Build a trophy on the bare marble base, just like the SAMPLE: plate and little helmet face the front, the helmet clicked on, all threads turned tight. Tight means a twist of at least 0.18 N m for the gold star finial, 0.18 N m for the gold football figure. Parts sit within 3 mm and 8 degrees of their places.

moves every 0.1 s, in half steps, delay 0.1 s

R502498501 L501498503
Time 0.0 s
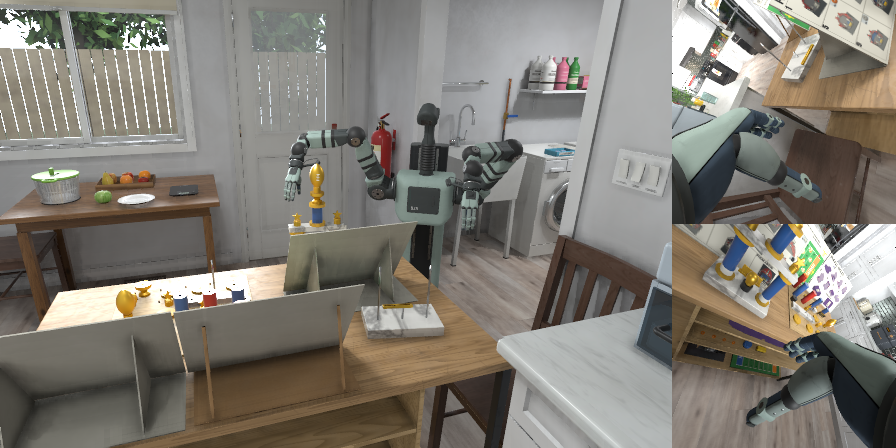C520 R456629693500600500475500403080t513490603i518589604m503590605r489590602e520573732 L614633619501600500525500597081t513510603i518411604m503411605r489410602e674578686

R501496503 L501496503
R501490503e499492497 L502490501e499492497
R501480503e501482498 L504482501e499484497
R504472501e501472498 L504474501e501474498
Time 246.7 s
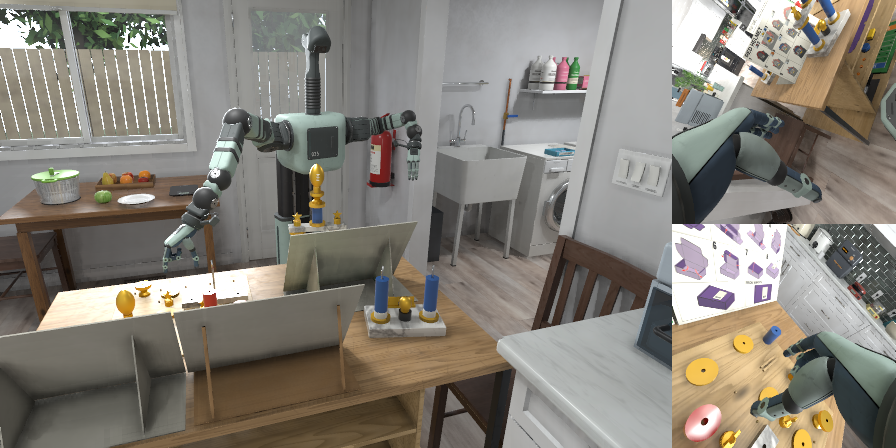C520 R390634527511598482413501451048t513498604i512581605m505536562r491534555e419543602 L581614724501600500512500599081t513510603i518411604m503410605r489410602e548570799

R453578548499514502500
R456582545497514501500
R460584542498516499500
R460586540500516500500
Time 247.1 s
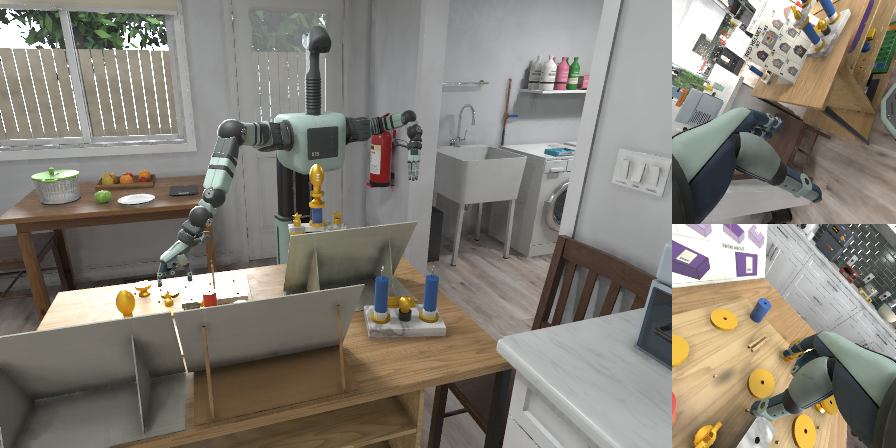C520 R380651537508598481408500460048t513498604i512581605m505536562r491534555e415553601 L582614724501600500512500599081t513510603i518411604m503410605r489410602e548570799

R463580537500514500500
R478550524
hold
R499498502
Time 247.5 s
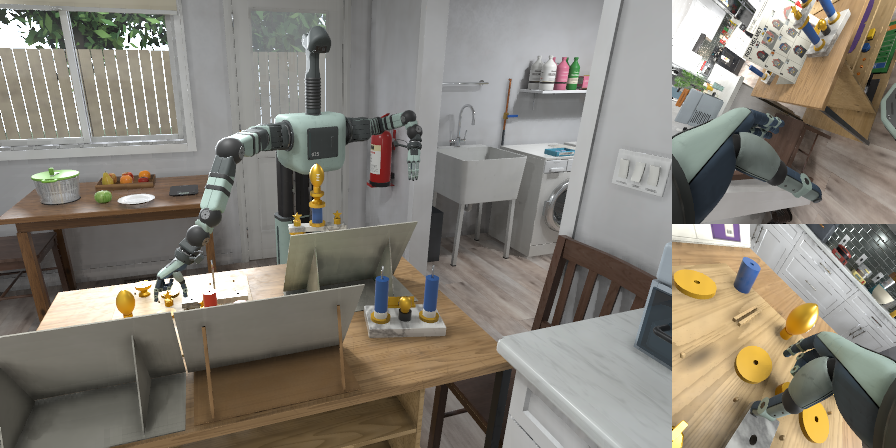C520 R373667543507598481405500469048t512498604i512581605m505536562r491534555e413565601 L582614723501600500512499599081t513510603i518411604m503410605r489410602e548570799

hold
R498500499
R494512479
R489526461t500503500i500499500
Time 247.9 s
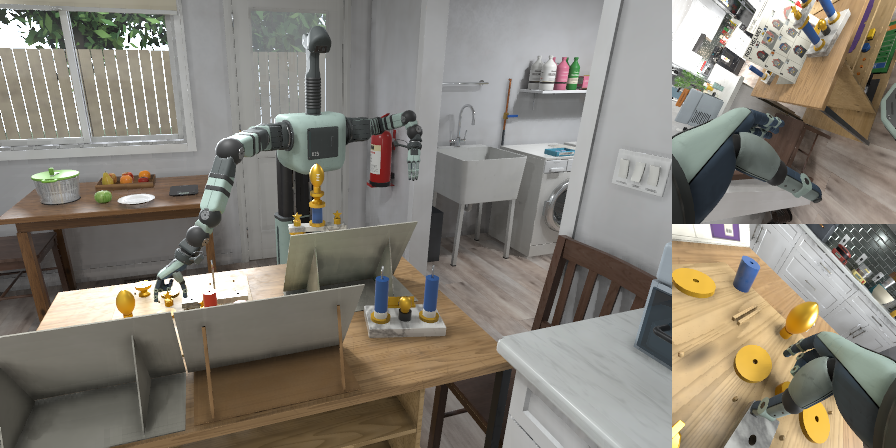C520 R373667543507598480405500469048t513498604i512581605m505536562r491534555e412566601 L582614724501600500512500599081t513510603i518411604m503410605r489410602e548570799

R491534462t500506500i500496500
R495534475t500506500i500496500
R499522489t500506500i500496500
R501508498t500506500i500496500
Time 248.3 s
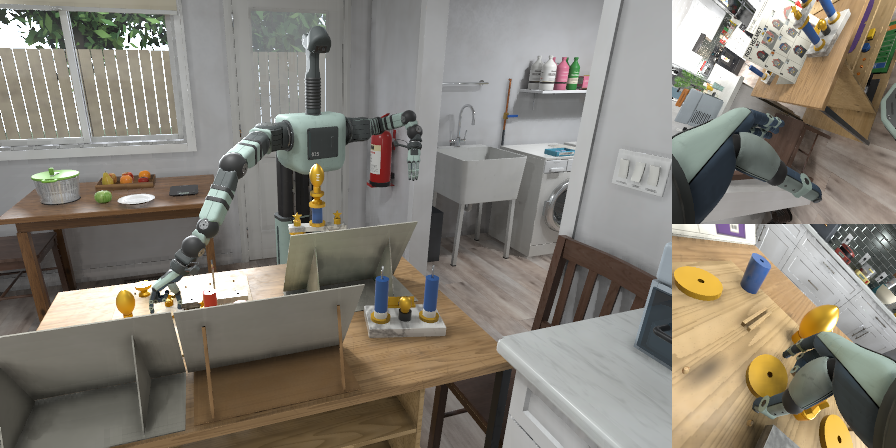C520 R372673536507598481405500469042t513502604i513578606m505536562r491534555e414579602 L582614723501600500512499599081t513510603i518411604m503410605r489410602e548570799

R499500502t500505500i500496500
Rt500505500i500496500
R497500501t500499500i500496500
Rt500503500i500497500
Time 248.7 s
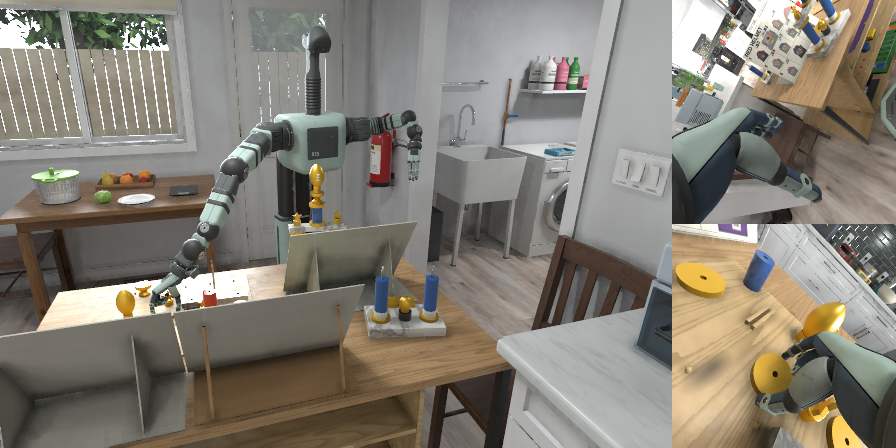C520 R372675536507598480405500469036t513507604i513574605m505536562r491534555e415581602 L582614724501600500512500599081t513510603i518411604m503410605r489410602e548570799

Rt500508500i500493500m500500498r500500498
Rt501515500i501489500m500500497
R499494502i501489500r500500497
R499474502t501515499i501487499m500500497
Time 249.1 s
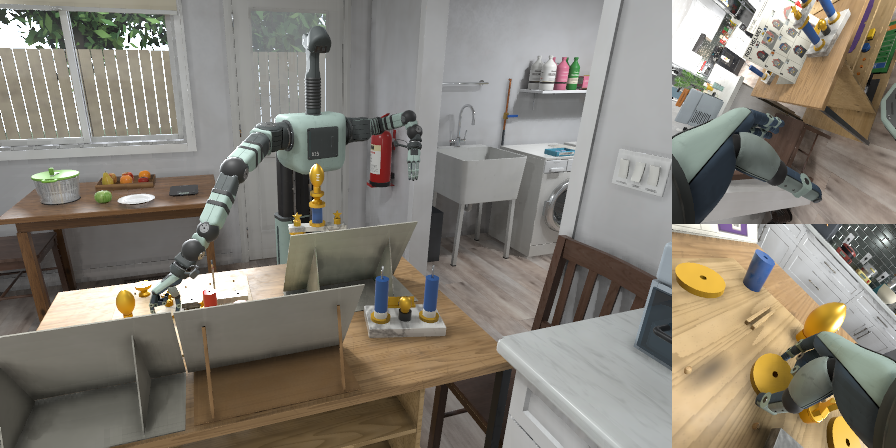C520 R372675536507598480405500469034t513507604i513572605m505536561r491534554e414582602 L582614724501600500512500599081t513510603i518411604m503410605r489410602e548570799

R500450500m500500497r500500498
R510426495499496502500r500500498
R521414488500490500500m500500497r500500498
R527406481502486501500
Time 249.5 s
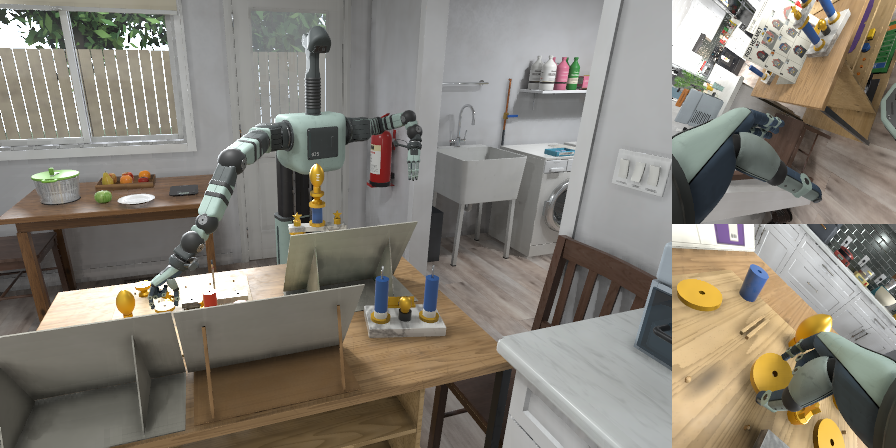C520 R372666535506598480405500468033t513509605i513572605m505536557r491534551e414571601 L582614723501600500512499599081t513510603i518411604m503410605r489410602e548570799

R528404479502484501500m500500497r500501498
R531406476500484500500
R531408474500484500500
R534410473502484501500t500513498m500501499r500501498
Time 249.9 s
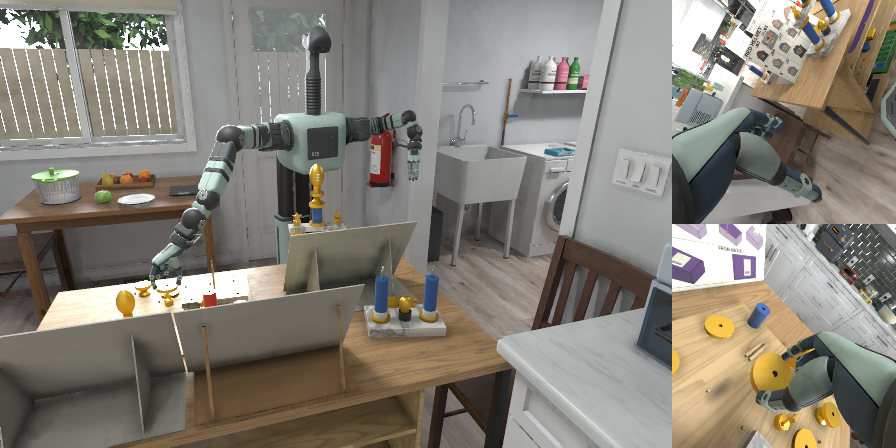C520 R378646530508598481410500457033t513509605i513572605m505536554r491535549e414553601 L582614724501600500512499599081t513510603i518411604m503410605r489410602e548570799

R539410470502484501500
R542412467500484500500
R545416464500484500500
R551428459502484501500
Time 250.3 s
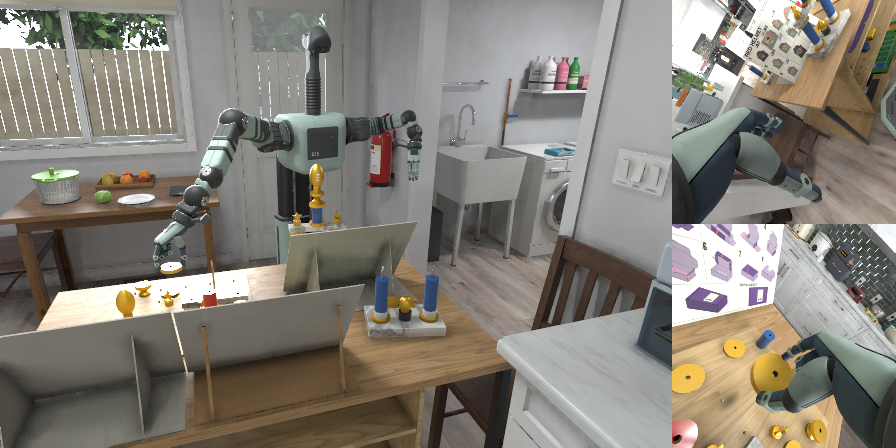C520 R386627524510598483415499447033t513508604i513572605m505537553r491536547e417542603 L582614724501600500512499599081t513510603i518411604m503410605r489410602e548570799

R553442458502484501500
R536468472500490500500
hold
R500498500
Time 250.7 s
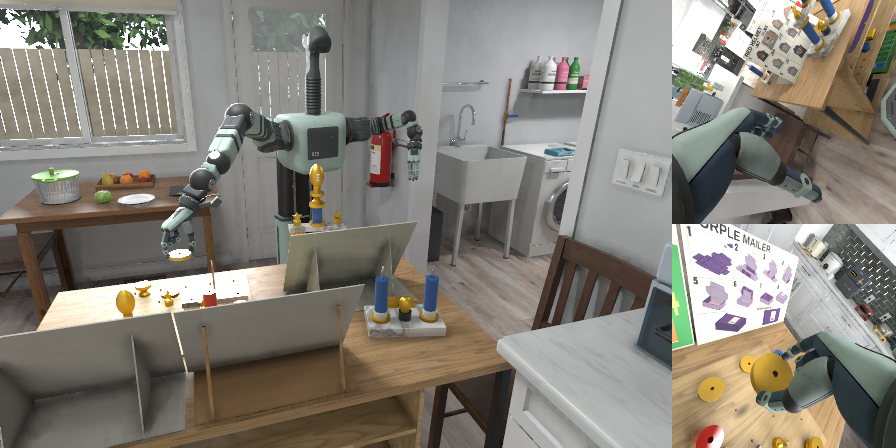C520 R396615516511598485421499438033t513508604i513572605m505537553r491536547e422539603 L582614724501600500512500599081t513510603i518411604m503410605r489410602e548570799

hold
hold
B503506507
B509516520
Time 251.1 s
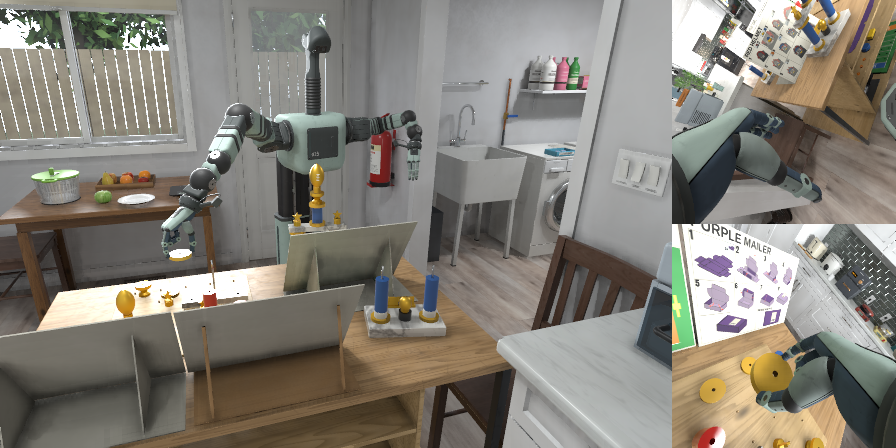C520 R396615516511598485421499439033t513508604i513572605m505537553r491536547e422539603 L582614724501600500512500599081t513510603i518411604m503410605r489410602e548570799

B516527536
B521537549
B525546559
R507496504499500502500 B528553567
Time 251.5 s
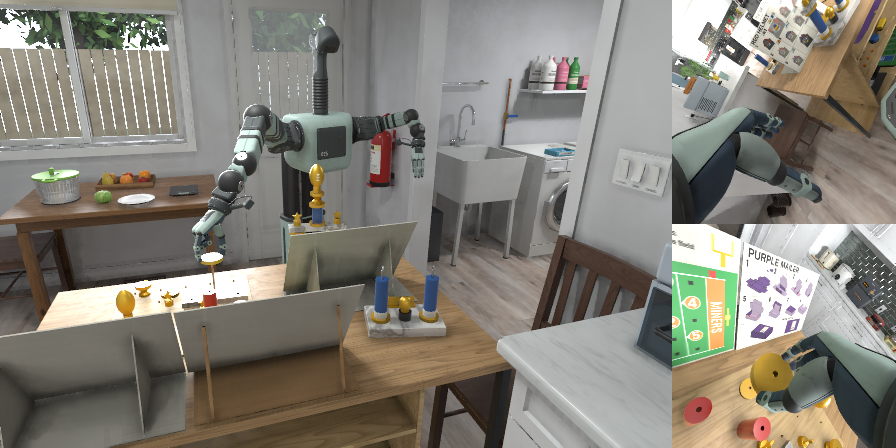C520 R425616511513598486427500431033t513508604i513572605m505537553r491536547e444538600 L591614735501600501503499600081t513510603i518411604m503410605r489410602e552570807

B529557572
B530559574
B530558574
B528554569
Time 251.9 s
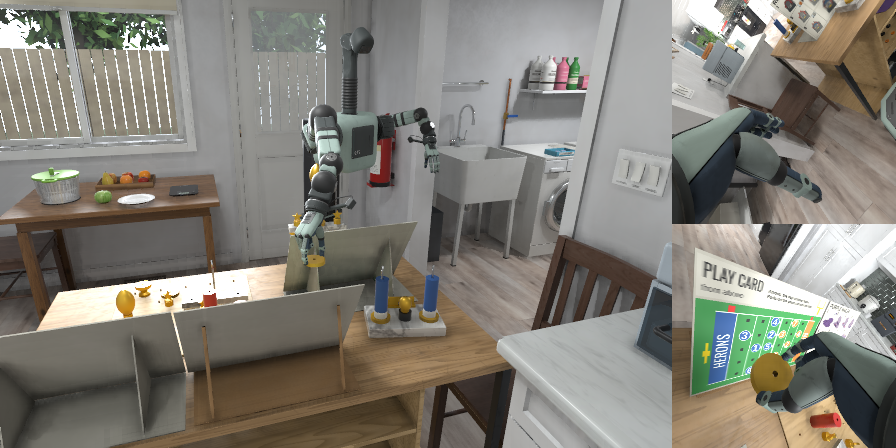C520 R495616510515598489443499418033t513508604i513572605m505537553r491536547e494539601 L612614763500600501483499598081t513510603i518411604m503410605r489410602e557570825

B525548561
B521540551
B516529539
B510518524
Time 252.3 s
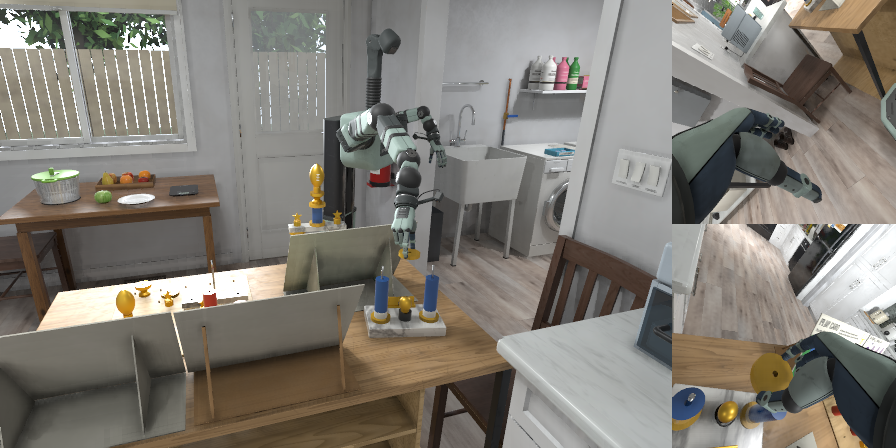C520 R555615522517598491458499409033t513508604i513572605m505537553r491536547e537539611 L624615792500600500465500594081t513510603i518411604m503410605r489410602e559570843

hold
hold
hold
Rt499513499r500501499
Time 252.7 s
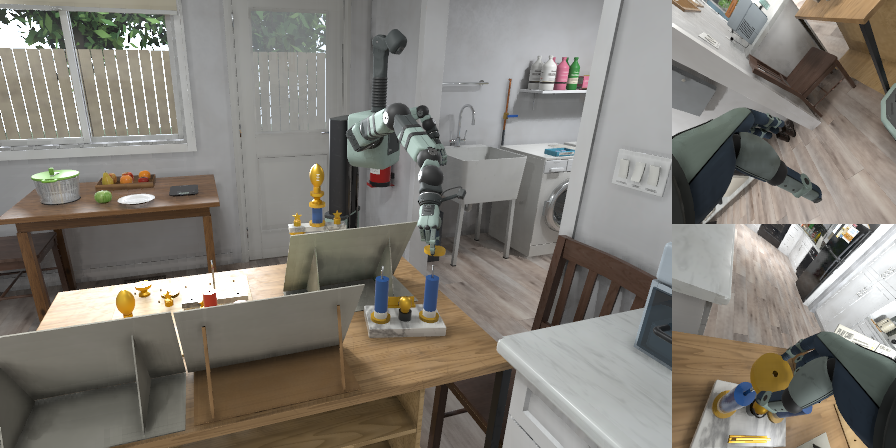C520 R568615526517598492462499407033t513508604i513572605m505537553r491536547e547539614 L625614798500600500461500592081t513510603i518411604m503410605r489410602e558570847

hold
hold
hold
hold
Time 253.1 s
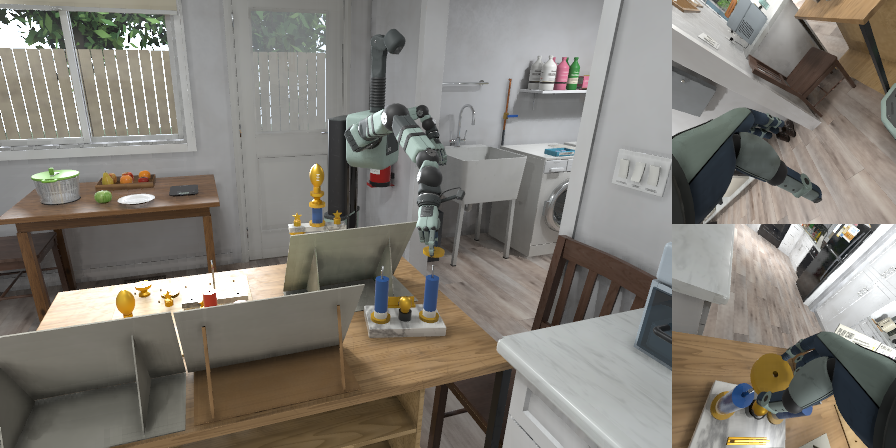C520 R568616526517598492462499407034t512508604i513572605m505537553r491536546e547539614 L625614798500600501461500592081t513510603i518411604m503410605r489410602e559570846

hold
hold
R499504502
R506528508
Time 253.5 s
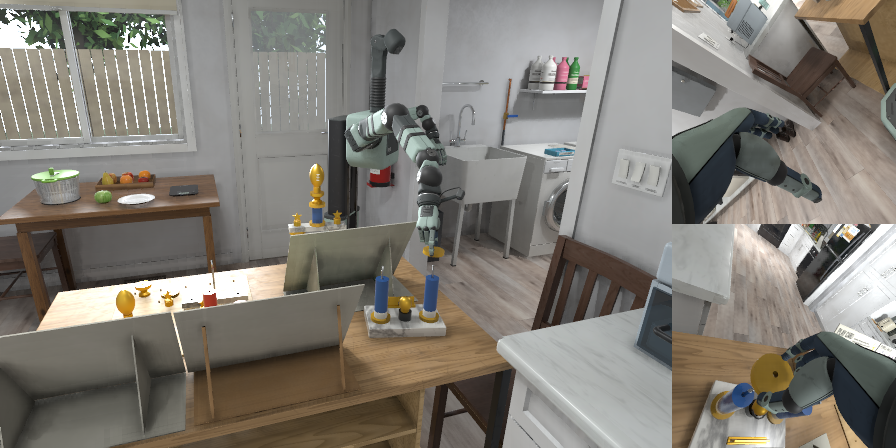C520 R568616525517598492462499407034t512508604i513572605m505537553r491536546e547539614 L625614798500600501461500592081t513510603i518411604m503410605r489410602e559570846

R511552512
R508542509
hold
hold
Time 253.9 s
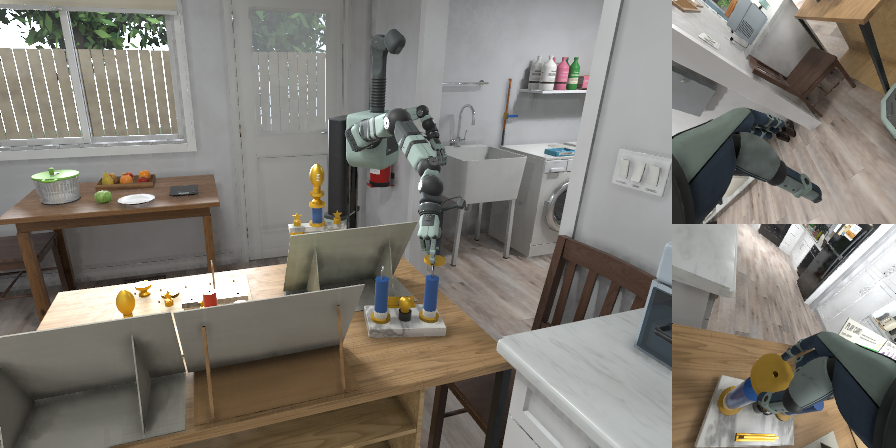C520 R569623527517598492462499407034t512508604i513572605m505537553r491536546e549543613 L625614798500600501461500592081t513510603i518411604m503410605r489410602e559570847

Rt502514499
hold
R499498502500498500500
R497502501501498498500
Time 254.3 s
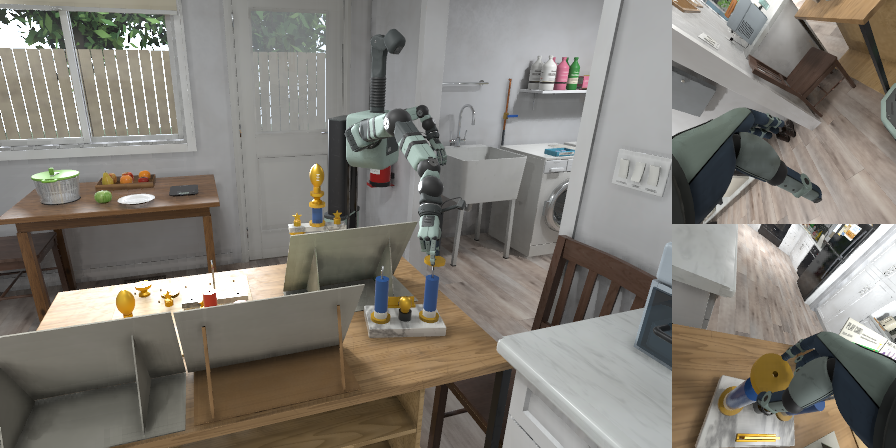C520 R569623527517598492462499407033t513508604i513572605m505537553r491536546e548543613 L625614798500600501461500592081t513510603i518411604m503410605r489410602e559570846

R493506502499500496500
R492508504499500496500
R495510503
R497512501
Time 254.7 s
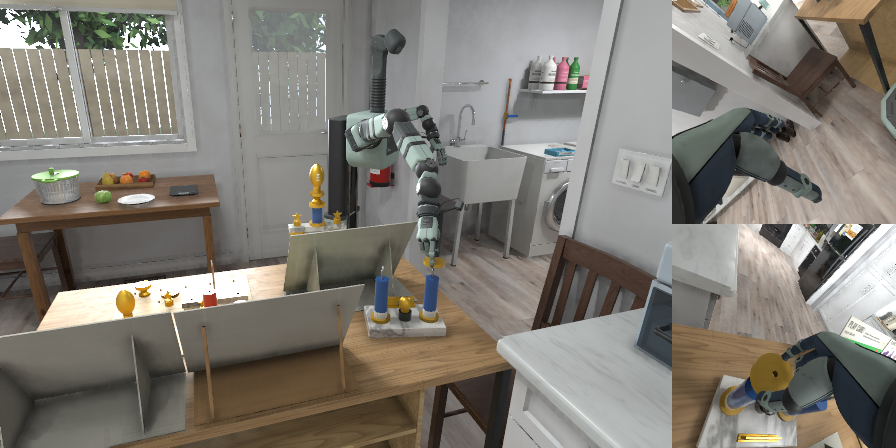C520 R569625527519598492463500407033t513508604i513572605m505537553r491536546e547543613 L625614798500600501461500592081t513510603i518411604m503410605r489410602e559570847

R497516501
R497514501
hold
hold
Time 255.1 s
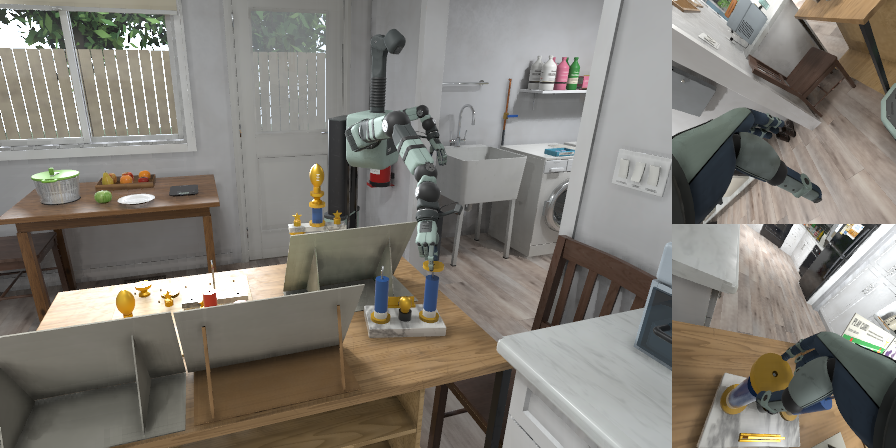C520 R569628527519598492463500407033t513508604i513572605m505537553r491536546e547545612 L625614798500600501461500592081t513510603i518411604m503410605r489410602e559570847

hold
R499520502
R499540502
R500540500
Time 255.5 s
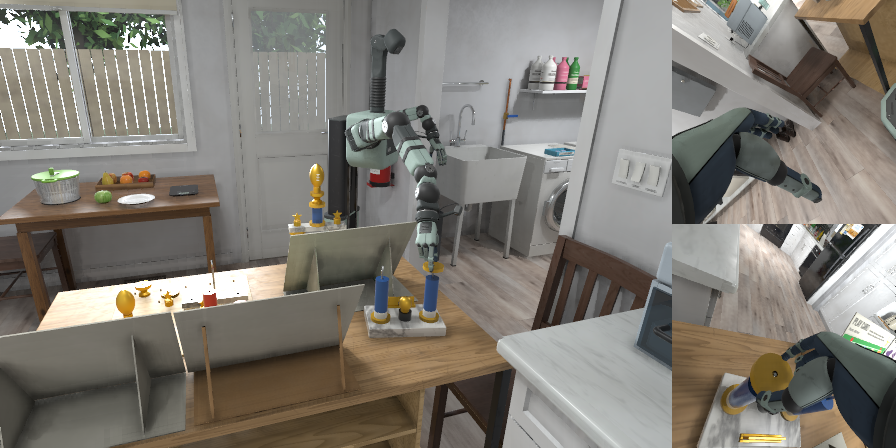C520 R569629527520598492463500407033t513508604i513572605m505537553r491536546e548546612 L625614798500600501461500592081t513510603i518411604m503410605r489410602e559570846

R498524499t500510499i501490500
R497510501t500503500i500497500
Rt500499500i500501500
R499500502
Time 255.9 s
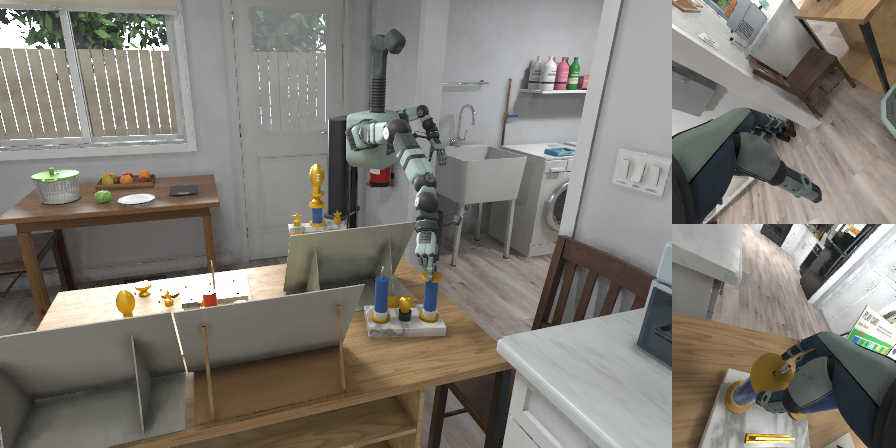C520 R569636527520598492463500407034t513508604i513572605m505537553r491536546e548551611 L625614798500600501461499592081t513510603i518411604m503410605r489410602e559570847

Rt500499500i500501500
hold
Rt500497500i500503500
Rt500493500i500506500m500499503r500499503
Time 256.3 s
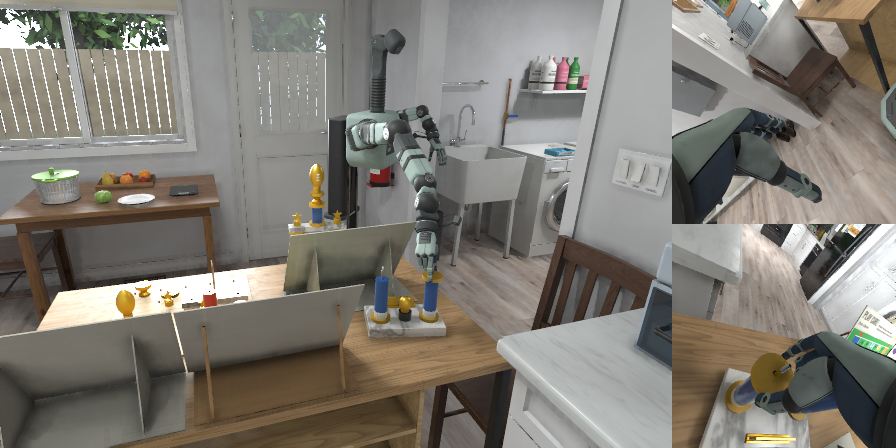C520 R569636527520598492463500407037t513506604i513574605m505537553r491536546e548551611 L625614798500600501461500592081t513510603i518411604m503410605r489410602e559570847

Rt500491500i500507500m500500505r500499504
Rt500493500i500504500m500500505r500499504
Rt500497500m500500505r500499505
R492486506m500500504r500499504
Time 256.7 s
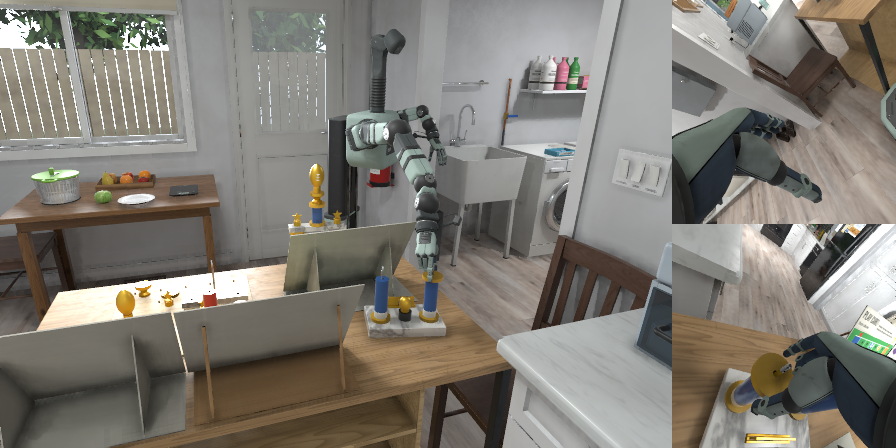C520 R569636527520598492463500407048t513498604i513581605m505537557r491535550e548551611 L625614798500600501461500592081t513510603i518411604m503410605r489410602e559570847

R480464510m500500504r500499504
R467448506501502498500
R456442494499504497500
R455448471499506497500r500500501
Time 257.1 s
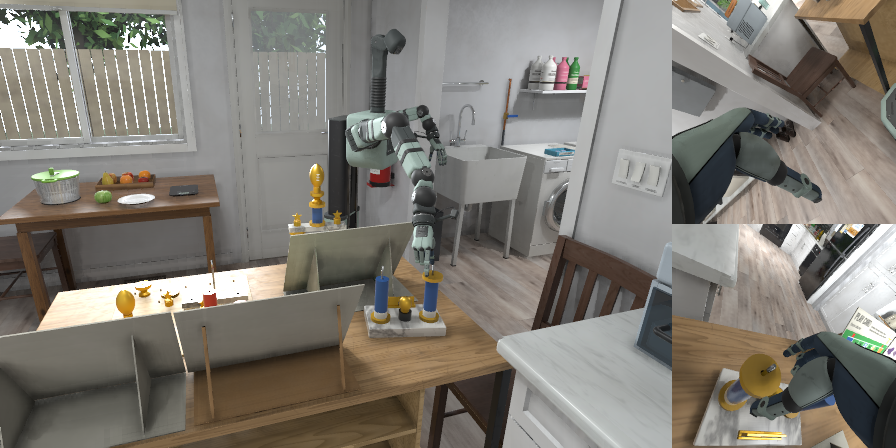C520 R566630528520598492463500407048t513498604i513581605m505537562r492534554e545544612 L625614798500600501461499592081t513510603i518411604m503410605r489410602e559570846

R459458443497510495500
R470472442497510495500
R485488468
hold
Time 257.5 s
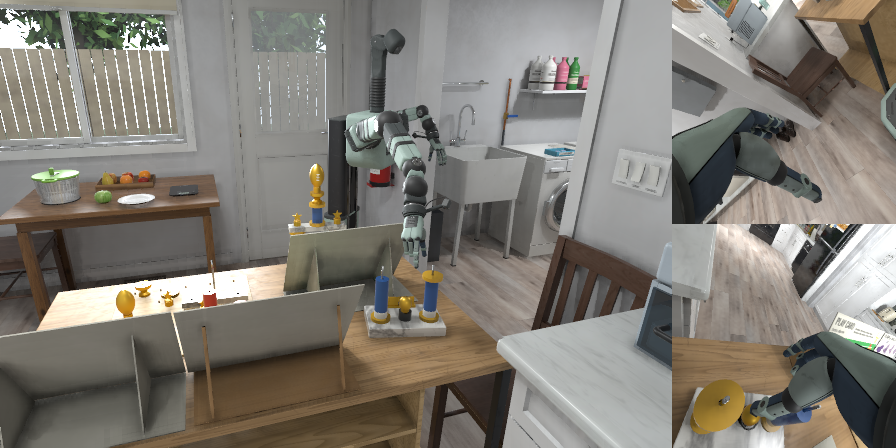C520 R557621519522597489457500410048t513498604i513581605m505537562r492534555e540545610 L625614798500600501461500592081t513510603i518411604m503410605r489410602e559570847

hold
hold
hold
hold
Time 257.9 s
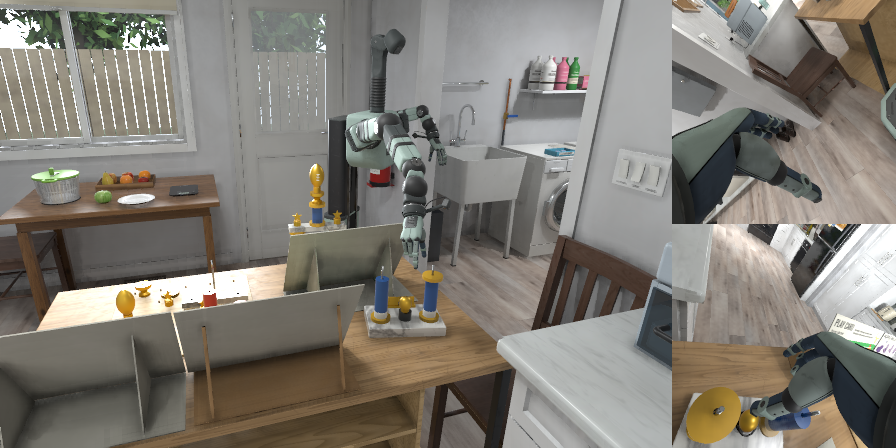C520 R557621518523597489457500410048t513498604i513581605m505537562r492534555e540546610 L625614798500600501461500592081t513510603i518411604m503410605r489410602e559570847

B497496499
B492490496
B486483493
B481476490
